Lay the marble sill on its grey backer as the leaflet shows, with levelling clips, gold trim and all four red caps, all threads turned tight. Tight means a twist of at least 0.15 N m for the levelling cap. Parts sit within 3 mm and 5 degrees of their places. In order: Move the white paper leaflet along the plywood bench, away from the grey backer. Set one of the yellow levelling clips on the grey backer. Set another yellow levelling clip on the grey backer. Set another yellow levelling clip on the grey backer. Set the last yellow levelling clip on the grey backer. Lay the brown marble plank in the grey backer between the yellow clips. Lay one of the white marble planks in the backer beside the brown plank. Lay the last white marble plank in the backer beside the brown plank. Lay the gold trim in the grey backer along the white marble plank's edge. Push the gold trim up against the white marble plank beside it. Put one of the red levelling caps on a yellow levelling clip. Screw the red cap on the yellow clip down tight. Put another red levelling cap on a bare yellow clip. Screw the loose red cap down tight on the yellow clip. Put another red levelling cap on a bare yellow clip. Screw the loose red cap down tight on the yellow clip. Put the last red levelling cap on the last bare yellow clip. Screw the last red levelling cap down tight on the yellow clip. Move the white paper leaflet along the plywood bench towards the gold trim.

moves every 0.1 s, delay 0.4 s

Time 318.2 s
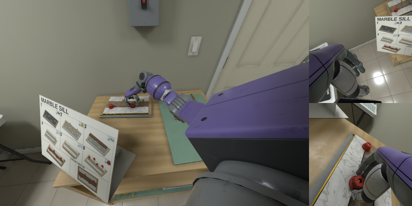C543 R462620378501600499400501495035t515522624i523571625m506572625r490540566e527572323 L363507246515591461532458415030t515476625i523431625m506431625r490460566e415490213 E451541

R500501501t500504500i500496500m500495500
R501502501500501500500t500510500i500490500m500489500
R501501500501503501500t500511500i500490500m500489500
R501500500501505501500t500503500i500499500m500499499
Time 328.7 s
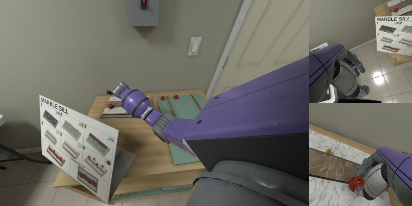C543 R462621378499600500529500596014t510532624i524561625m506560625r490541559e512586306 L363507246515591461532458415030t515476625i523431625m506431625r490460566e415490213 E451541

R500501499500518500500
R500500499500513500500
Rt517530487i497487495m497482491
hold
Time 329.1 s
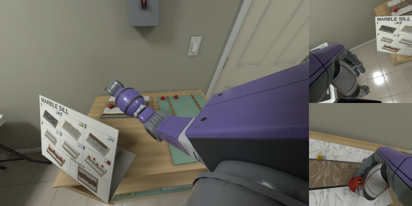C543 R462621378499600500555501583013t508532623i524560624m508561625r490543556e505582306 L363507246515591461532458415030t515476625i523431625m506431625r490460566e415490213 E451541

Rt519531487
hold
Rt519530486i496485494m500484492
hold
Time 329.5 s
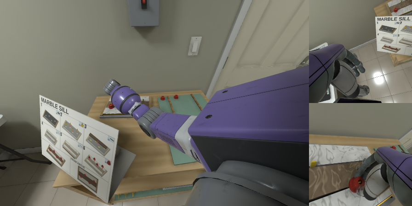C543 R462621378500600500568500573013t507532623i524559624m507561625r490543556e500578307 L363507246515591461532458415030t515476625i523431625m506431625r490460566e415490213 E451541

hold
R499500501500498500500t513519494i498490497m500491496
R499500501500493500500t502503499i500498499m500498499
R499500501499483500500t500499500i500501500m500501500
R499500501499473500500t500499500m500502500
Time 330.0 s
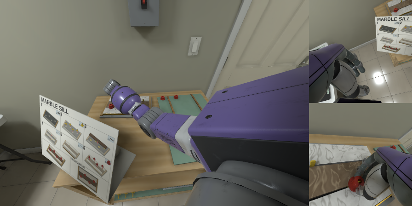C543 R462621377500600500568500573012t509533623i524561625m505559624r490543556e500579307 L363507246515591461532458415030t515476625i523431625m506431625r490460566e415490213 E451541

R499500501500469500500t500498500i500501500m500502500
R499500501500470500500t500498500i500502500m500502500e531514501
R500500500500481500500t502493500i500508500m500508500r500499503 Le499501499
Rt504494501i499508500m501509500r500499505
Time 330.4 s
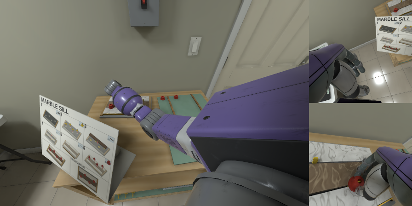C543 R462621377500600500559500581014t509531623i525562625m505560625r490543556e503581306 L363507246515591461532458415030t515476625i523431625m506431625r490460566e415490213 E451541

R499500500500499501500t504496501i499504500m501506500r500499505
Rr500499505
Rt502500500r500499504
Rt502505500i500498500m500498500r500498504
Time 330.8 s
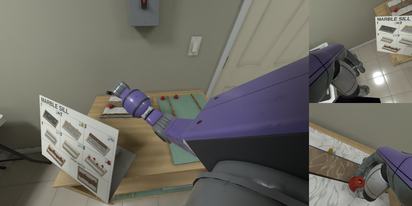C543 R462621378501600500525500597020t509529623i525564625m505563625r490543556e514587307 L363507246515591461532458415030t515476625i523431625m506431625r490460566e415490213 E451541

Rt501506500i500496500m500496500r500499503
Rt501505500i500496500m500496500
Rt500504500i500496500m500496500
Rt500504500i500496500m500496500
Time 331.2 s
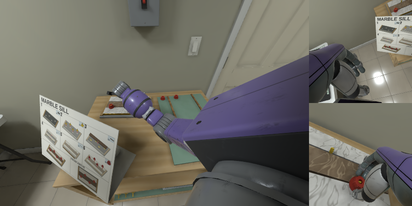C543 R462621378500600500522500598031t514524624i524570625m506570625r490541563e515587307 L363507246515591461532458415030t515476625i523431625m506431625r490460566e415490213 E451541

Rt500499500i500496500m500496500
Ri500496500m500496500
Rt500501500i499500500m500501500
Rt501514496i499495498m500496498r500500499
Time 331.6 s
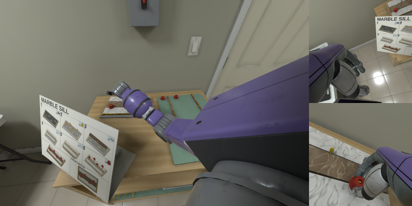C543 R462621378500600500522500597022t515529624i524566625m506566625r490540566e514587307 L363507246515591461532458415030t515476625i523431625m506431625r490460566e415490213 E451541

Rt503526491i498489496m500490495r500500497
R500500500500501500500t504533486i498484494m499485493
R501499500500507500500t504531487m499486494r500500497
R501499500500514500500i497484494r500500497
R500500500500517500500t504527489i497485495m500489495
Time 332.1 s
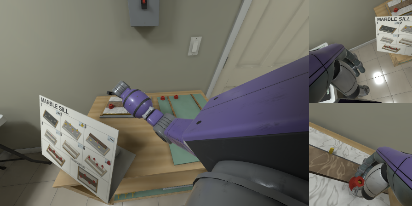C543 R462621378500600500522500597018t515529624i524563625m506563625r490540566e514587307 L363507246515591461532458415030t515476625i523431625m506431625r490460566e415490213 E451541

R501500500500518499500t505528488m500488494r500500497
R501500500500518499500t507530488i497485495m500487494r500501497
R501500500500518500500
R501500499500517500500t510530487m499486493r500501497
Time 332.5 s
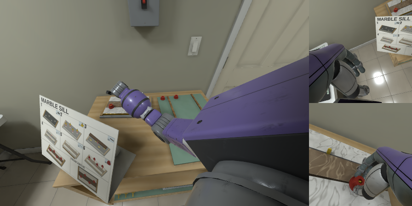C543 R462621377500600500529500596015t514532624i525563625m505561624r490540563e512586306 L363507246515591461532458415030t515476625i523431625m506431625r490460566e415490213 E451541

R501500499500518500500
R502500499500518500500t513530487i497488495m499485493r500501498
R502500499499518500500
R501500500499518500500t516530487r500501499
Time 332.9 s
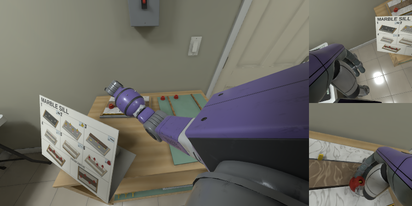C543 R462621378500600500555500583014t509532624i524560625m507562625r490541559e504582306 L363507246515591461532458415030t515476625i523431625m506431625r490460566e415490213 E451541

R501500500500518499500
R501499499500511499500t519530487i497488495m499485493r500501500
R501499499499504500500
Rt521530487i496487495m498484493
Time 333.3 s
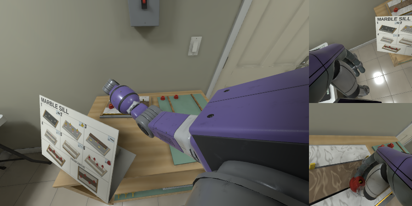C543 R462621378499600500575500567013t507533623i525560624m507563625r490542556e498576307 L363507246515591461532458415030t515476625i523431625m506431625r490460566e415490213 E451541

hold
R501499500500501500500t522530487m499485493
Rt522531486m500487494
hold
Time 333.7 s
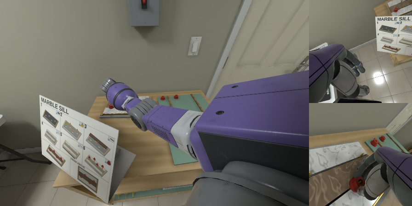C543 R462621377500600500584500554012t506533623i525559624m507562624r490543556e493569309 L363507246515591461532458415030t515476625i523431625m506431625r490460566e415490213 E451541

hold
R501499500500498500500t512517495i498493497m501493497
R502499500500493500500t492501499i500499500m501500500
R502499500500479500500t492500499i500501500m500501500
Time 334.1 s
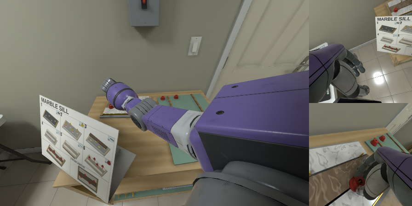C543 R462621377500600500584500554013t508533623i525560625m505561624r490543556e493569309 L363507246515591461532458415030t515476625i523431625m506431625r490460566e415490213 E451541

R502500501500465500500t493499499i500501500m500501500
R501500500500457500500t496500499i500502500m500502500
R500500500500454500500t499499500i500502500m500503500e545528498
R499500499500468500500t503493500i500507500m500507500r500498504
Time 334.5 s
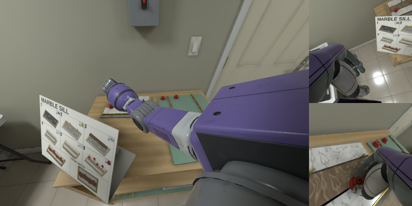C543 R462621377500600500579500561016t514531624i525562625m505562625r490543556e494571308 L363507246515591461532458415030t515476625i523431625m506431625r490460566e415490213 E451541

R499500499500486500500t505493500i499506500m501506500r500497506
Rt506495500r500497507
Rt504499501r500499505
Rt502502501i499499501m501499501r500500505
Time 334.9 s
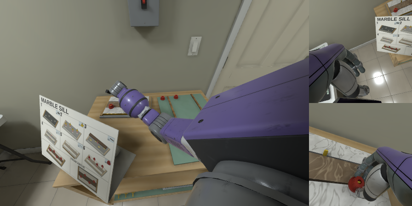C543 R462621378501600500531500595020t508529624i525564625m505564625r490543556e510586306 L363507246515591461532458415030t515476625i523431625m506431625r490460566e415490213 E451541

Rt501505500i500496500m501496500r500500503
Rt501505500i500495500
Rt500505500i500494500m500495500
Rt500504500i500495500m500495500
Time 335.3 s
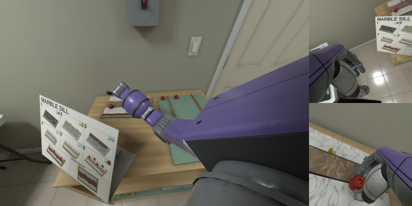C543 R462621377500600500525500597031t514523624i524569625m506569625r490540564e514587306 L363507246515591461532458415030t515476625i523431625m506431625r490460566e415490213 E451541

Rt500504500i500497500m500495500
Rt500499500i500500499m500495500
R500500500t501508498i499494498m499496498r500500499
Rt502520493i498488496m499491495r500500497
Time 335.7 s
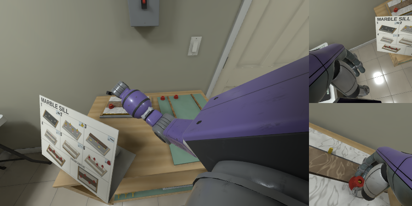C543 R462621377500600500525500597021t515528624i524564626m507565625r490540566e514587306 L363507246515591461532458415030t515476625i523431625m506431625r490460566e415490213 E451541

Rt502523492i498487496m499491495
Rr500500497
R500500500500506501500r500500497
R500500500500513501500t503522492i497487496m500491496
R500500500500517500500r500500497
R500500499500517500500
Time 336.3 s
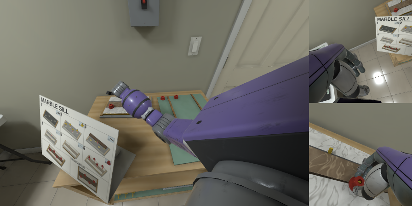C543 R462621377500600500525500597016t515531624i524562625m506561624r490540564e514587306 L363507246515591461532458415030t515476625i523431625m506431625r490460566e415490213 E451541

R500500499500518500500t506526490i498486495m500489495r500501497
R500500499499518500500t508529488i497485494m499487494
R500500499499518500500t510530487i497485494m499485493r500501498
R501500499500518499500r500501498
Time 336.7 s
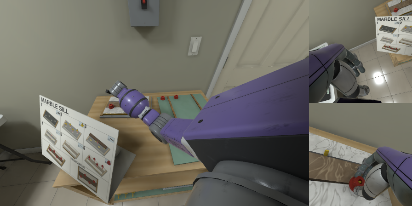C543 R462621378499600500540500592015t512531624i524562625m506561624r490540560e509585306 L363507246515591461532458415030t515476625i523431625m506431625r490460566e415490213 E451541

R501500499500518499500t513529488
R501500499499518500500
R501500500499518500500t515529488r500501499
R500500500500518500500
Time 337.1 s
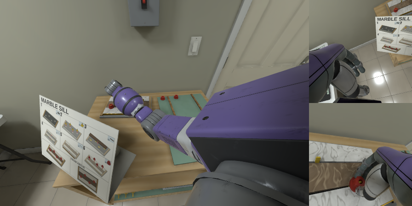C543 R461621377499600500562501578014t509532623i524560625m506562625r490541558e502580306 L363507246515591461532458415030t515476625i523431625m506431625r490460566e415490213 E451541

R500500499500512500500t518529488i496486495r500501500
R500500499500505500500
Rt521529488
hold
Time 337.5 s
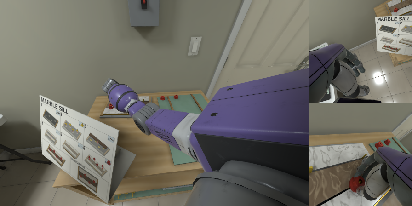C543 R462621378499600500580501560012t506533623i525559624m506562625r490542556e495572308 L363507246515591461532458415030t515476625i523431625m506431625r490460566e415490213 E451541

Rt522529487i496485494m499485493
hold
R501500500t523530486
R501500500
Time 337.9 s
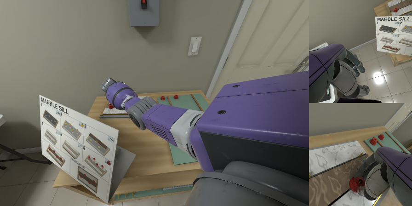C543 R461621377500600501586500552012t506534622i525559625m506562625r490543556e492568309 L363507246515591461532458415030t515476625i523431625m506431625r490460566e415490213 E451541

Rt519526489i496486494m501488494
R501500500499499500500t508511497i498494498m501495498
R502500500499495500500t492501499i500501500m501500500
R502500500500483500500t492500499m499501500
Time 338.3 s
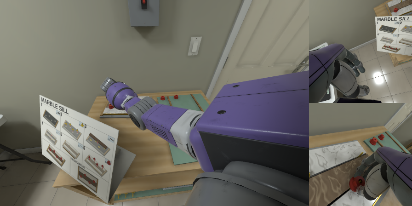C543 R461621377500600500585500552012t507533623i525560625m504560624r490543556e492568309 L363507246515591461532458415030t515476625i523431625m506431625r490460566e415490213 E451541

R502500500500468500500t494500499i500502500m499501500
R501500500500458500500t497500499i500502500m499502500
R500500500500452500500t500496500i500505500m500505500e547533496
R500500500500449500500t504492500i499507500m501507500r500498505
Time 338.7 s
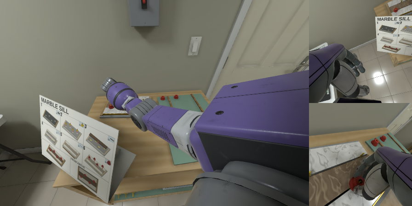C543 R462621377500600500582501557016t512530624i526561625m505562625r490543556e493570309 L363507246515591461532458415030t515476625i523431625m506431625r490460566e415490213 E451541

R500500499500448501500t506494501m502505500r500497506
R500500500500449501500t506497501i498503500m502503500r500497507
R500500500500449501500i499501500r500499505
R500499500500458501500r500500504
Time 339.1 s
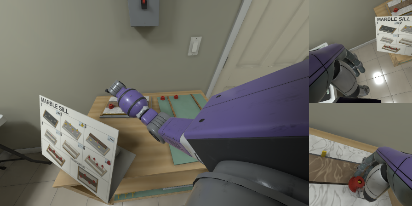C543 R462621378500600500542500591019t507529623i526564625m504564625r490543556e508585306 L363507246515591461532458415030t515476625i523431625m506431625r490460566e415490213 E451541

R500499500500478501500t501500500
hold
hold
hold
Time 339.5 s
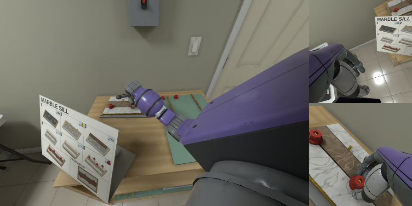C543 R462621377501600500461501592031t514523624i524569625m506569625r490540564e527589308 L363507246515591461532458415030t515476625i523431625m506431625r490460566e415490213 E451541

Rt501504500i500496500m500496500
hold
Rt500504500i500496500m500496500
Rt500504500i500496500m500496500
Ri500496500m500496500
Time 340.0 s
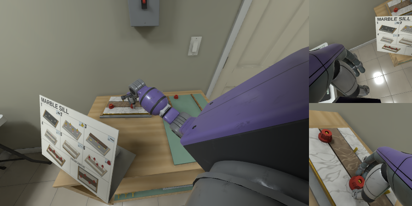C543 R462621377500600500450500586031t514523624i524569625m506569625r490540566e531588310 L363507246515591461532458415030t515476625i523431625m506431625r490460566e415490213 E451541

Rt500503500i500501500m500496500
R500500500t500503500m500501500
Rt500503499i499496499m500498499
Rt501513496i498491498m500493497r500501498
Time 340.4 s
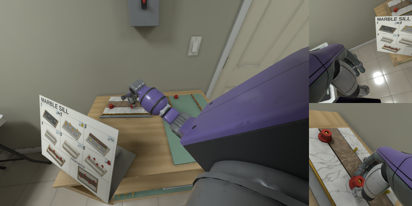C543 R462621377500600500450500587023t515527624i524566625m506565625r490540566e531588310 L363507246515591461532458415030t515476625i523431625m506431625r490460566e415490213 E451541

Rt501514496i499490498m500492497r500500497
R500500500500503500500t502516495i499490497m500492497
R499500500500510501500t502519494i499489497m500491497r500500497
R499501500500516501500t502521493m499490496r500500497
R499501500500518500500t504522491i498489496m499489495
R500501500500518499500t506526490i497488496m499488495r500501497
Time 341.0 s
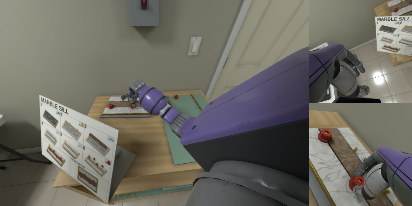C543 R462621377500600500450500587017t515531624i524564625m506562625r490541564e531588310 L363507246515591461532458415030t515476625i523431625m506431625r490460566e415490213 E451541

R500500500500517499500t508528488i497487495m499486493
R500500500500517500500t509529488i497487495r500501497
R500500500500518500500
R501500501500518500500t512528488m500485493r500501498
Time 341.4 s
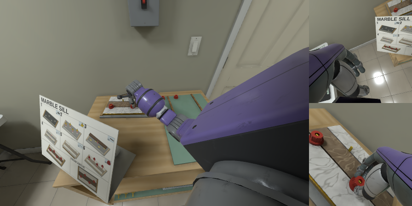C543 R462621377499600500468500595015t512532624i525562625m506562625r490540560e527589308 L363507246515591461532458415030t515476625i523431625m506431625r490460566e415490213 E451541

R500500500500518499500
R500500500500518499500t515528488i497487495r500501499
R500500500500518500500
R500500500500515500500
